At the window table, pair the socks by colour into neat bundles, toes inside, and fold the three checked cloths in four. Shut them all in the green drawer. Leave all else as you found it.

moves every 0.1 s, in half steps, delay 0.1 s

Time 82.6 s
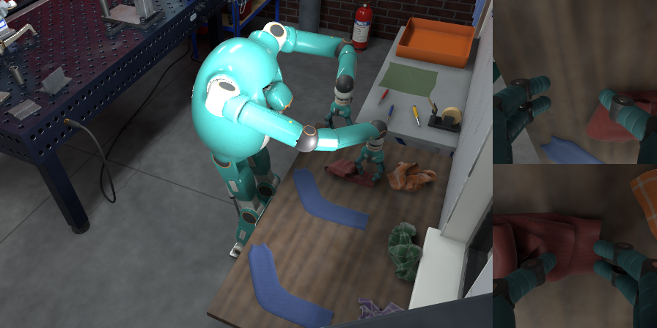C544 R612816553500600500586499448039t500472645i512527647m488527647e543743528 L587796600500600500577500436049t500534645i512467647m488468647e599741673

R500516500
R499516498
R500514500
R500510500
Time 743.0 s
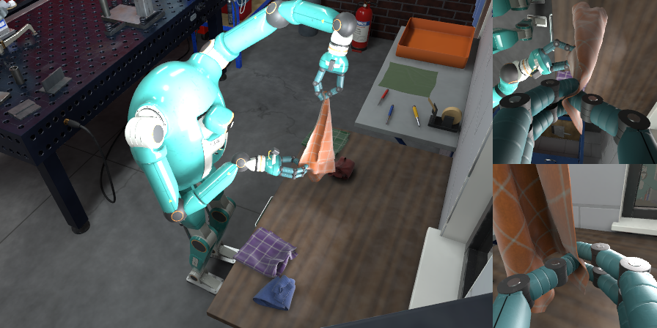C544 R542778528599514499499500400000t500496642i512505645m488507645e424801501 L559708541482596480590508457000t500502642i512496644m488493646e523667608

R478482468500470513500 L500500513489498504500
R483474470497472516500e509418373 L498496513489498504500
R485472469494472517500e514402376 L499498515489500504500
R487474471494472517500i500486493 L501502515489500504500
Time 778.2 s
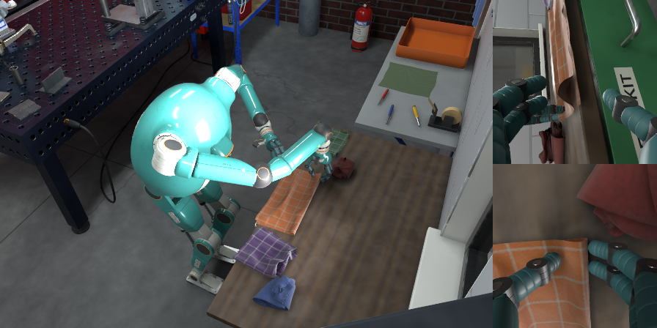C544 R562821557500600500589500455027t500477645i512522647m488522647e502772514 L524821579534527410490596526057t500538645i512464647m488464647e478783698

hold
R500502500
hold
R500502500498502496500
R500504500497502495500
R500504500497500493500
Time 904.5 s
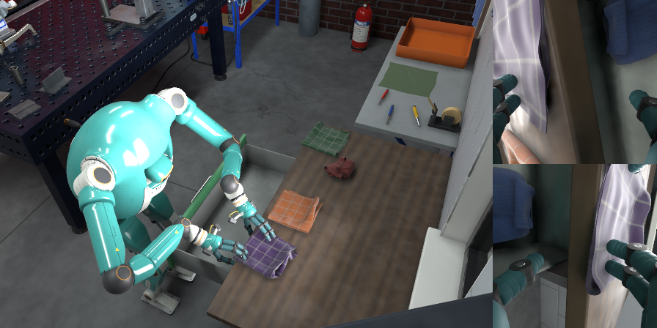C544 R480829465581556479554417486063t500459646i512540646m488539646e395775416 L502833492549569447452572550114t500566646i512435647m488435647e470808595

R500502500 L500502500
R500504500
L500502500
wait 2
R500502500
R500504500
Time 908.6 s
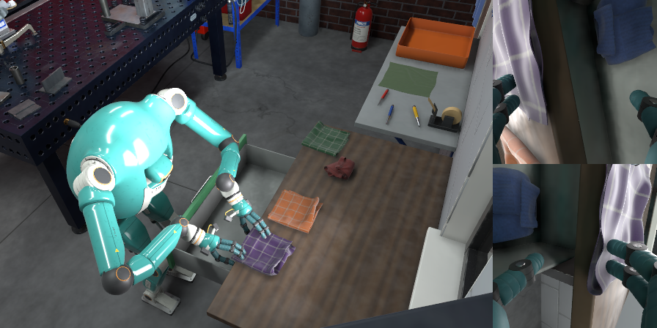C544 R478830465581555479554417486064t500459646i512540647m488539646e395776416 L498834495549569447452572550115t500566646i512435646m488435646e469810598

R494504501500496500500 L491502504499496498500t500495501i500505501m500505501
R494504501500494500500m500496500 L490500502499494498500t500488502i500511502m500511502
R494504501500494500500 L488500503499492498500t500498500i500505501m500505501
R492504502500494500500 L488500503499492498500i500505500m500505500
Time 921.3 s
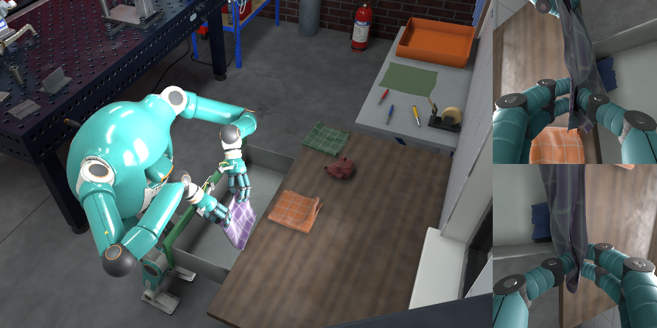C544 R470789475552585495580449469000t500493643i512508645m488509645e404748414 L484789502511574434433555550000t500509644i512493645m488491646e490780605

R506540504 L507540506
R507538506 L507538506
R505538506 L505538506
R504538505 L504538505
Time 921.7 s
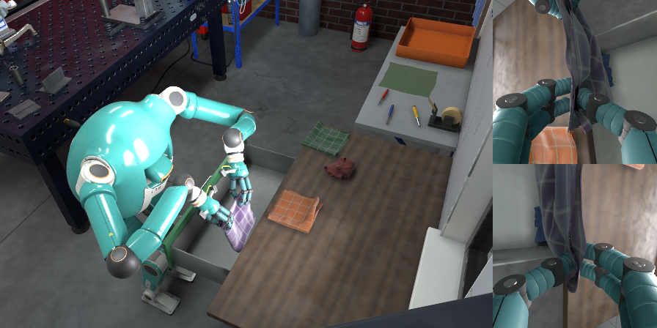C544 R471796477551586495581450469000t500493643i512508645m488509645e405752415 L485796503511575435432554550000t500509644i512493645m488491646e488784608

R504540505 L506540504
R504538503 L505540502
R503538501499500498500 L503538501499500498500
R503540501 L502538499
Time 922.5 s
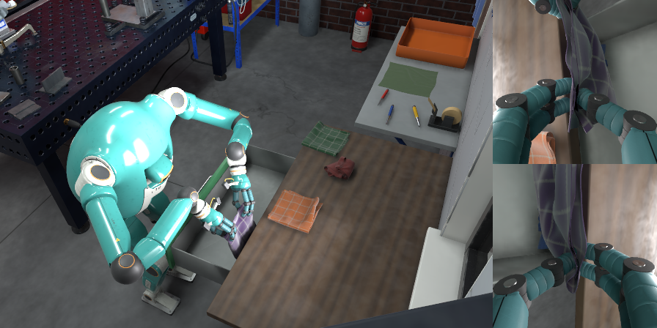C544 R473813478553585494580448469000t500493643i512508645m488509645e405762416 L487814504511574434433555550000t500509644i512493645m488491646e482792614

R504538498499500498500 L502540499
R502540499 L502538499499498498500
R502540499499500498500 L502540499
R502538499499500498500 L502538499499500498500
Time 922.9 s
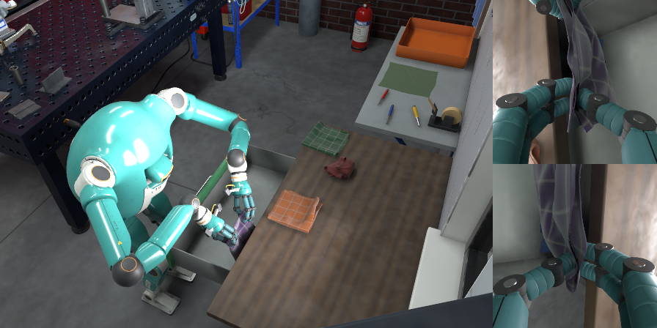C544 R473822478553584494580448469000t500493643i512508645m488509645e404768417 L487822504513574434434556550000t500509644i512493645m488491646e479796615

R502530499 L502530499e494506505
R502522499 L502520499
L503510501
L500504500
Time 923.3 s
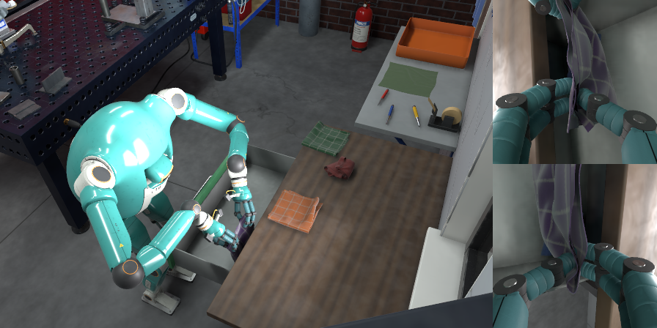C544 R474829477554584493579447470000t500493643i512508645m488509645e403772418 L488829504513574434434557550000t500509644i512493645m488491646e477798616

R498500501
hold
hold
hold
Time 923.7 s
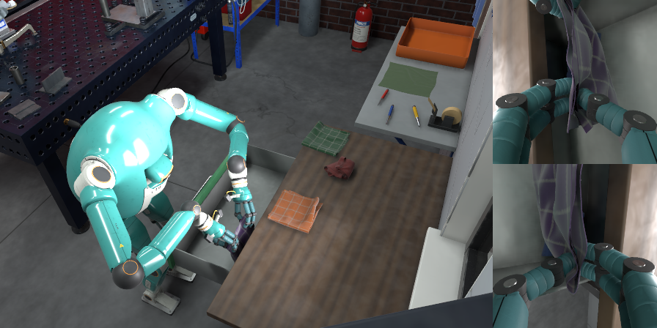C544 R473829477554584493579447470000t500493643i512508645m488509645e403772418 L488829504513574434434556550000t500509644i512493645m488491646e477798616

hold
R500506500 L500506500
R500512500 L498512501
R498518501 L496518502
R496522502 L496524502
R496526502e496510502 L496526502
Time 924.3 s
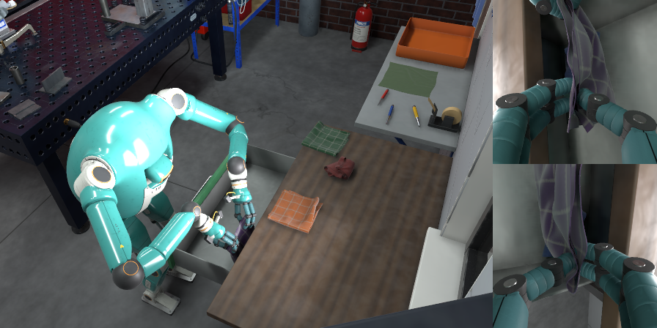C544 R473832478554584493579447470000t500493643i512508645m488509645e403774418 L487832504513574434434557550000t500509644i512493645m488491646e476799616

R496526502e497510504 L496526502
R495524503e497512504 L495524503
R493524503 L493524503
R489518505 L489518505
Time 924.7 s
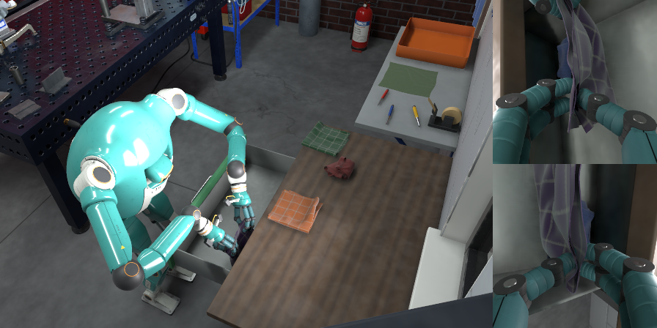C544 R472837478554584493579447470000t500493643i512508645m488509645e402776419 L486837504513574434434556550000t500509644i512493645m488491646e473802617

R486512507501500502500 L488512508501500502500
R484512508 L484510508502500504500
R484512508501500502500 L484512508
R484510508502500504500 L484512508501500502500
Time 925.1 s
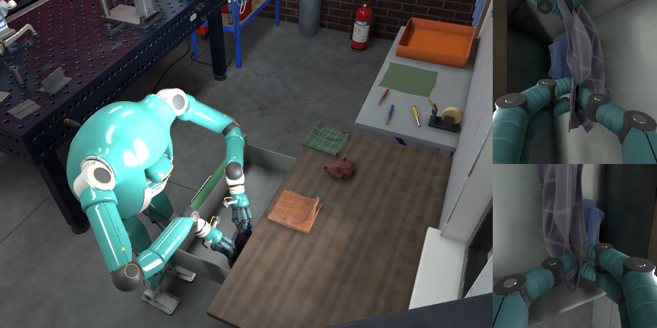C544 R469840479553585494580448469000t500493643i512508645m488509645e401779420 L483840506512574434433555550000t500509644i512493645m488491646e471803618

R484512508 L482512509502500504500
R482514509502500504500 L482514509503500505500
R480516509503500507500 L480516509503500507500
R480518509504500509500 L480518509503500507500
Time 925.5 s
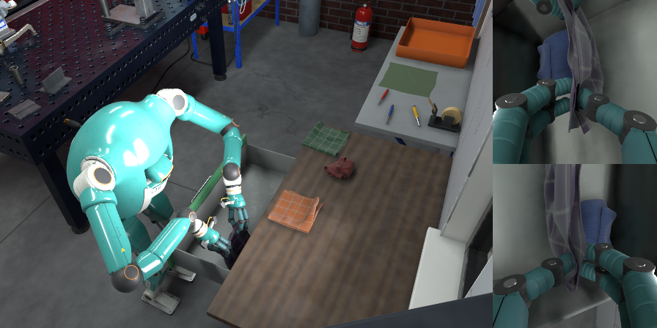C544 R466843481551586495581450469000t500493643i512508645m488509645e400781420 L479843507510575435432553551000t500509644i512493645m488491646e469805620

R480520509504500509500 L480518509503500507500
R478520510504500509500 L480518509504500509500
R478518510504500509500e498502501 L478518510504500509500
R480518509503500507500 L480520509504500509500
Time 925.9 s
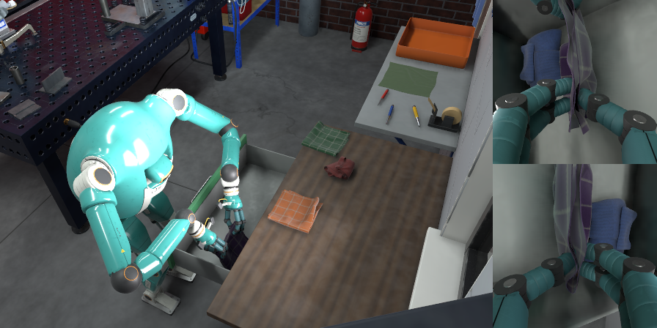C544 R461847483545589497584457467000t500493643i512508645m488509645e399783420 L475847510506577437429548552000t500509644i512493645m488491646e468806621

R480518509503500507500 L480520509504500509500
R478520510504500509500 L480520509504500509500
R480518509504500509500 L478518510504500509500
R480520509504500509500i500485493 L478518510504500509500
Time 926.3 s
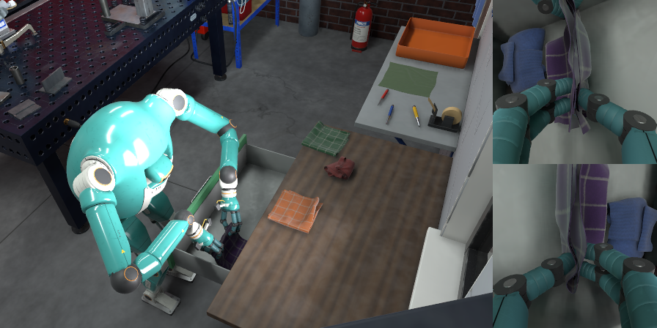C544 R456851485540592500586463466000t500493643i512508645m488509645e398784421 L470852512501579439426541553000t500509644i512493645m488491646e466807621

R480520509504500509500 L480518509504500509500
R480518509504500509500 L482520509504500509500
R480518509504500509500 L480518509504500509500
R480520509504500509500 L480518509504500509500
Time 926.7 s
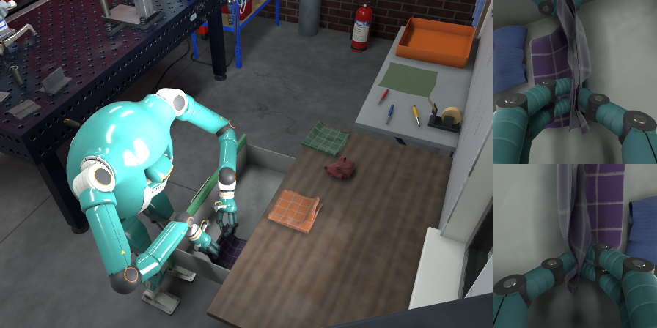C544 R452856487533594503589470465000t500493643i512507645m488509645e397786422 L466856514495581442423534554000t500509644i512493645m488491646e464808622

R480520509504500509500e501502502 L480518509504502509500
R480520509505500511500 L480518509504502509500
R482520509504500509500 L480518509504500509500
R480520509504500509500 L480520509504500509500
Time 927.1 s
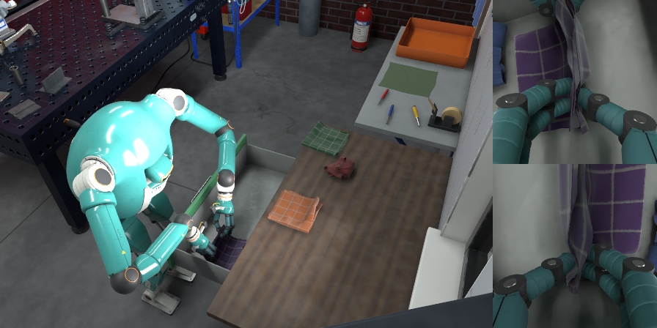C544 R447860490526596506591477464000t500493643i512507645m488509645e397787422 L461860516489582444422527556000t500509644i512493645m488491646e463809623

R480518509504500509500 L480518509504500509500
R485514505503500507500 L486514507503500507500
R488512503503500505500 L489510505503500505500
L495506503502500504500
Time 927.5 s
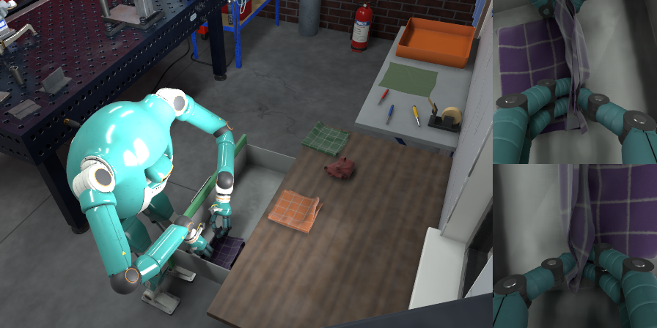C544 R443864491520598509592484464000t500493643i512507645m488509645e396789423 L457863518484583447420521556000t500509644i512493645m488491646e461810623

L498502501
hold
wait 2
R498502501501500502500 L498502501
R498506501502500504500 L498504501501500502500
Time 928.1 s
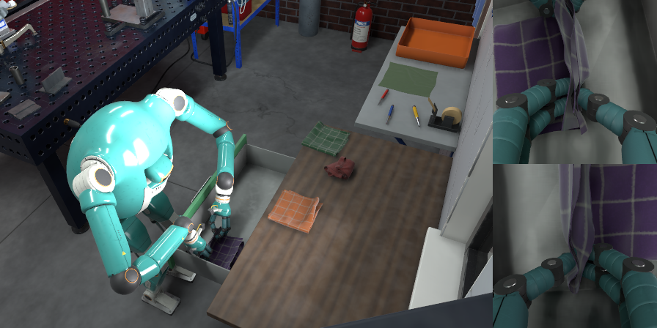C544 R442865492519598509592485464000t500493643i512507645m488509645e396789423 L456864518483583447420519556000t500509644i512493645m488491646e461810623

R497510504502500504500 L496508502503500505500
R495510503503500505500 L495510503503500505500
R495512503503500505500 L495512503503500505500
R495512503503500505500 L495512503503500505500
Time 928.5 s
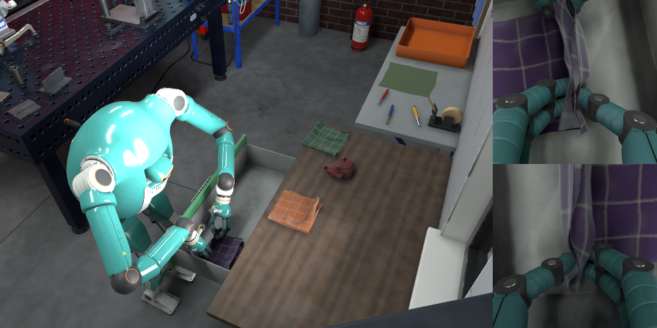C544 R441866492516598511592489463000t500493643i512507645m488509645e396789423 L455866519481583448419516556000t500509644i512493645m488491646e461810623

R495510503 L496508502502500504500
R496508502502500504500 L496506502502500504500
hold
hold
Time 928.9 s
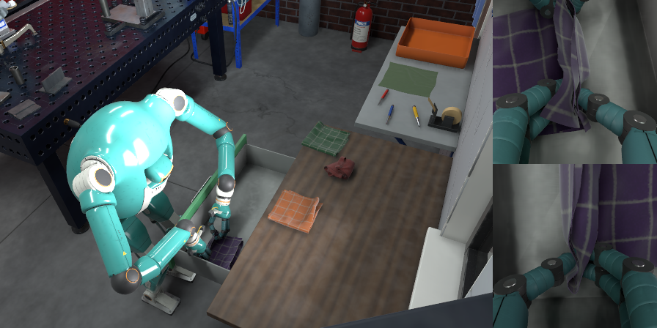C544 R440869493513598512593492463000t500493643i512507645m488509645e396790424 L454868519478583450419513557000t500509644i512493645m488491646e461810622

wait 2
L498502501
R498500501i500486493
R496502502t500513494i500490496m500488495 L496502502t500485492i500510496m500512495
R496502502501500502500t500501500i500500499m500498499 L496500502501500502500t500497498i500500499m500502499
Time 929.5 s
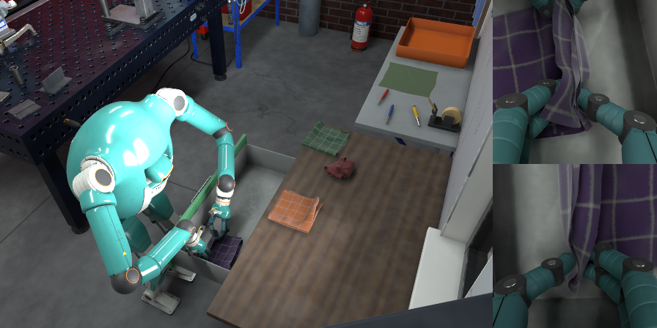C544 R440869493513598512593492463000t500493643i512507645m488509645e396790424 L454868519478583450419512557000t500509644i512493645m488491646e461810622

R496502502t500493502i500506501m500504501 L495500503t500505501i500494502m500496501
R496502502t500490502i500508501m500507501 L496502502t500508501i500492502m500494501
R495502503501500502500t500488502i500509502m500509501 L496502502t500510502i500490502m500491501
R495500503t500493501i500505501m500506500 L496500502501500502500t500506501i500494501m500495501
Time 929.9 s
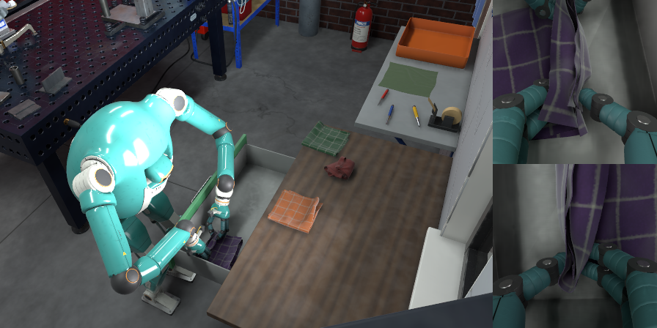C544 R439869493512599512593494463010t500486645i512513646m488513646e395791424 L453868520477584450418511557010t500514645i512487646m488487646e460811623

R493500503i500504500m500504500 L493500503t500504500i500496500m500496500
R491500504501500502500t500498500i500503500m500503500 L489500505501500502500t500503500i500497500m500497500
R489500505t500498500i500503500 L486500507m500497500
R487500506501500502500t500497500i500503500m500503500 L486500507501500502500t500503500i500497500m500496500e503498505
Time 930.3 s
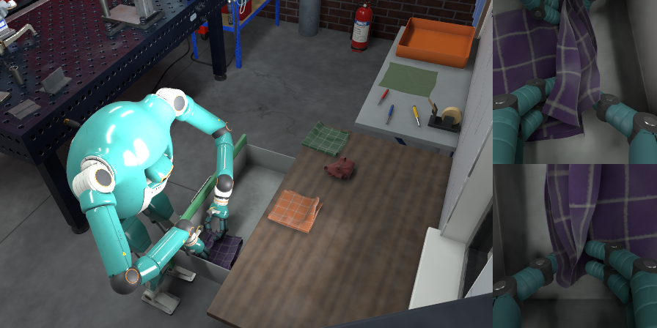C544 R437869494511599513593495463021t500480645i512519646m488519646e395791424 L451868521476583451418510557021t500520645i512482647m488482647e460811623

R488498503 L487498506e504498505
R490494502t500498500i500502500m500502500 L491494504t500502500i500498500e500498504
R495490503 L493490503
R498484501 L496484502
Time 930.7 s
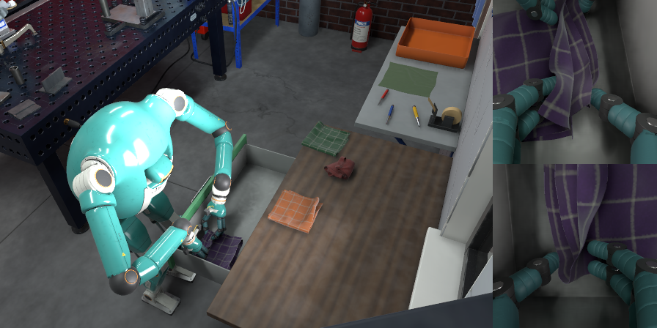C544 R435868495510599513593495463026t500478646i512521647m488521647e394791424 L448867522475583451418509557026t500522645i512479647m488479647e460810624

R503478501 L501478502
R504472500e510482493 L504474500
R505466497499500498500e511480490 L505470497499500498500
R507464497498500496500e509482491 L507464497498500496500
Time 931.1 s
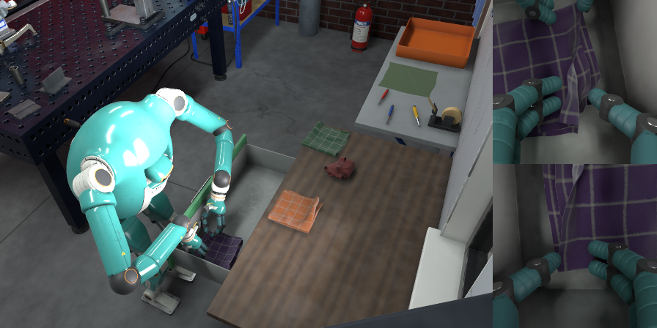C544 R435863495510599513593495463027t500477646i512521647m488521647e395789423 L449862522476584451418510557027t500523646i512479647m488478647e461809625

R510462498497500495500 L510462498497500495500
R512460497497500495500 L510462498
R508462498498500496500 L508466498498500496500
R510462498498500496500 L510466498498500496500
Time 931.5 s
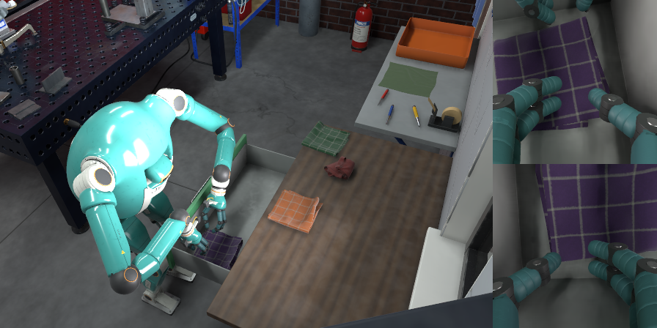C544 R437854494514598512593491463027t500477646i512521647m488521647e397785421 L451854521478584449418513556027t500523646i512479647m488478647e463807625

R508470498 L507472497498500496500
R504480498499500498500 L504478498
R502488499 L502490499
hold
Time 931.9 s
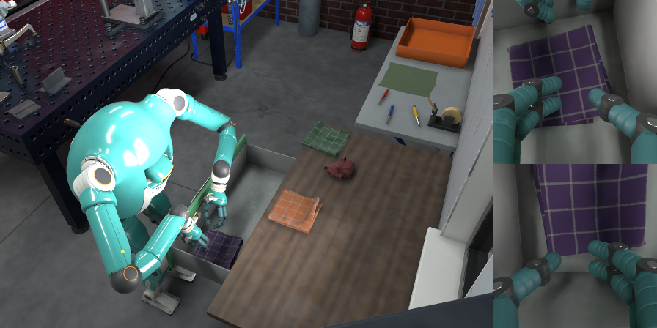C544 R439849494516598511592489463027t500477646i512521647m488521647e398782420 L452849521480583449419515556027t500523646i512479647m488478647e465806625

L500500500
hold
R503500501t500498500i500502500m500502500 L503498501499502498500t500502500i500498500m500498500
R510492506498500496500 L510492506497502495500
R518482514496500491500t500496500i500504500m500504500 L518482514496500491500t500503500i500496500m500496500
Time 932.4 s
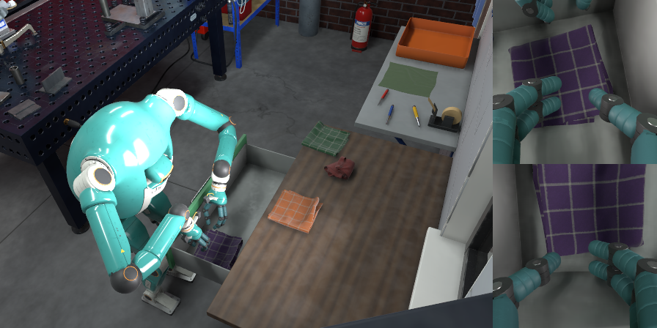C544 R439848494516598511592489463029t500476646i512522647m488522647e399782420 L453848521481583448419516557029t500524646i512478647m488478647e466805625

R526472523493500486500 L528472522494498487500t500503500i500496500
R536464529491500482500t500496500i500504500m500504500 L536464529492500484500t500503500m500497500
R541460531491500482500t500496500i500504500m500504500e551498529 L541460531491500482500t500505500i500496500m500496500
R541460529491500482500i500504500m500504500 L541460531491500482500
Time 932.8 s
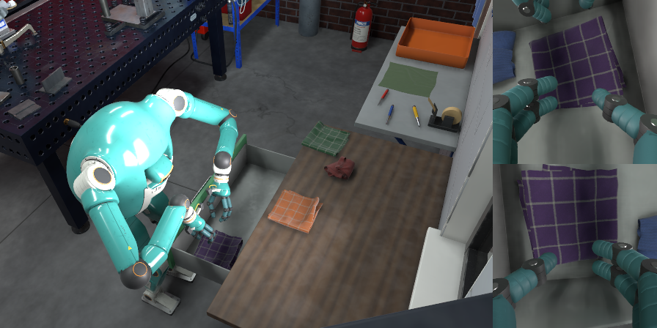C544 R446841499527596506590477464037t500472646i512526647m488526647e405783424 L459841526490582444422528555036t500527646i512474647m488474647e467801632

R539460530491500482500t500495500i500505500m500505500 L541462531491500480500t500505500i500495500m500495500
R539460530491500480500 L541462531491500480500t500503500
R542464529488500479500t500494500i500506500m500506500 L544464532492500479500t500506500i500494500m500494500
R543470526488498479500t500497500i500504500m500504500 L548470531494500474500t500503500i500497500m500497500
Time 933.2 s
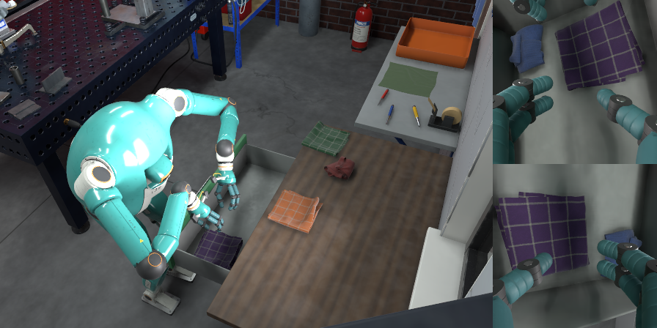C544 R455833506541591500586461466047t500467646i512531647m488531647e415783432 L469833533502579439427542553046t500532646i512469647m488469647e467792642

R545476525487498477500t500494500i500507500m500507500 L551476529495500471500t500507500i500493500m500493500
R546480522487498477500t500497500i500504500m500504500 L553478528497500470500t500503500i500496500m500496500
R549480523486496476500t500492500i500507500m500507500e537488536 L554480530498498468500t500508500i500492500m500492500
R548480522486496476500t500496500i500503500m500503500 L552482531496498469500t500503500i500497500m500497500
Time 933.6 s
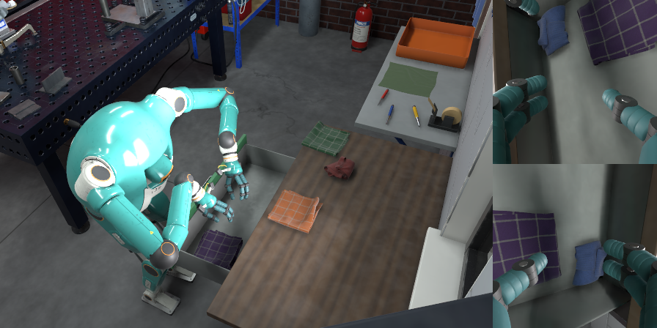C544 R466827511556583492579445472058t500462646i512537647m488537647e424783440 L481827540519576437438559552057t500538646i512464647m488464647e465783650

R548480522486496476500t500492500i500508500m500508500 L554482530496500469500t500508500i500491500m500492500
R546482522487498477500t500497500i500504500m500504500 L554482530498500468500t500503500i500496500m500496500
R549482523486498476500t500492500i500509500m500509500 L554480530498498468500t500509500i500491500m500491500
R548482522487496477500t500496500i500504500m500504500 L553482528497498470500t500504500i500496500m500496500
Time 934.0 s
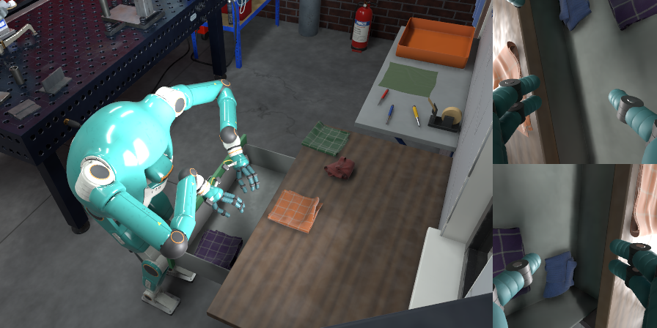C544 R477823516570570486568429480071t500456646i512543647m488543647e431781448 L493823546536568436454573551070t500544646i512457647m488457647e461777657

R547488511490496485500t500493500i500507500m500507500e520482519 L552490517499498479500t500507500i500493500m500493500
R547498500495496494500t500496500i500504500m500504500e513482505 L550498503501496488500
R547504491t500495500i500505500m500505500e505486496 L548504493501494497500t500506500i500494500m500494500
R548506488501498502500e501488493 L546508489502492499500
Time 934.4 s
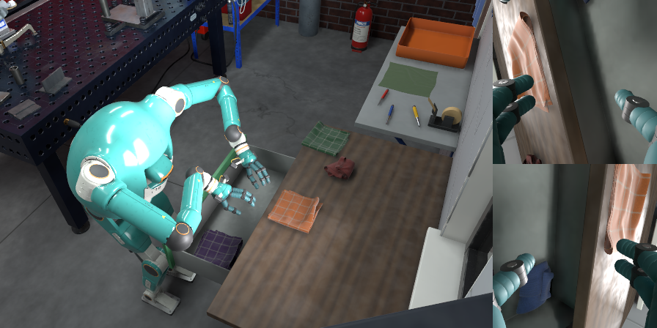C544 R487821518576562483561422487084t500449646i512550647m488550647e435778453 L504821549546562437463578550084t500551646i512450647m488450647e460775659

R548506488501496502500t500496500i500504500m500504500e500488491 L546508489503492501500t500504500i500496500m500496500
R546508489501496502500e501490493 L544510490501492502500i500497499
R543506488502498504500t500496500i500504500m500504500 L543508488501494502500t500503499i500497499m500497499
R541506487 L539508488503496501500t500502500
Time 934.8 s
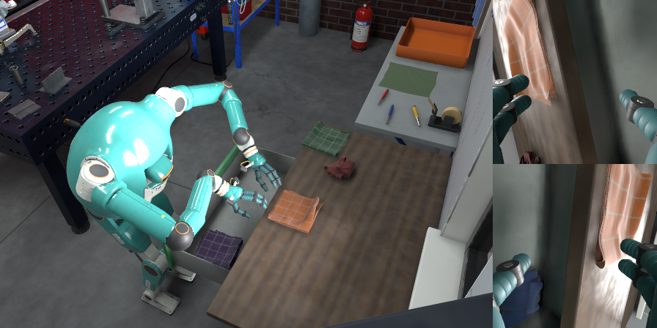C544 R497823515576564485562423488092t500445646i512554647m488554647e436775452 L514823547549563440459577549093t500555646i512446647m488446647e464778654

R533508486 L534508488
R527508487500498500500 L530510488m500499500
R525508488 L525510488
R527508487 L525510488
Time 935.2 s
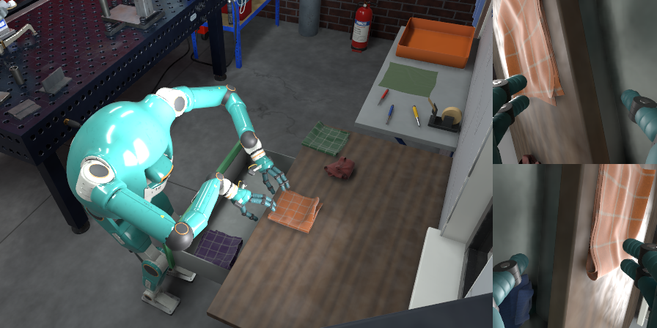C544 R505824512575564486563423488096t500443646i512556647m488556647e436775451 L521825545549564441459577549096t500557646i512444646m488444646e468780649

R527508487e502494499 L527510487
R525508488e502492499 L525508488
R522506490 L520506491
R514504493 L514504493
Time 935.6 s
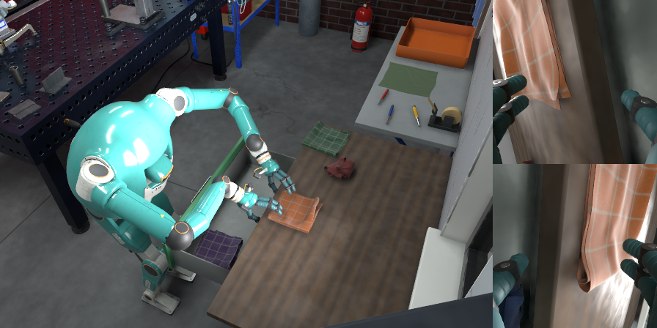C544 R511826510575564486563423488096t500443646i512556647m488556647e436774451 L527827542549564441459577549096t500557646i512444646m488444646e470782646

L507504497
R502500499
hold
hold
R500502500 L499502498
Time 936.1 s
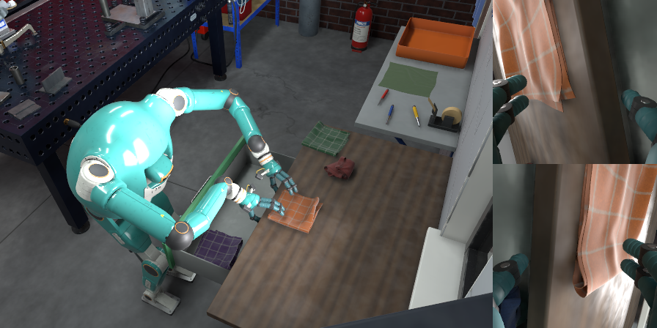C544 R512826509575564486563423488096t500443646i512556647m488556647e436774452 L528828542549564441459577549096t500557646i512444646m488444646e471782644

R498506501 L499506498
R497512499 L499508498
R497514499 L496510497
R497514499 L496512495
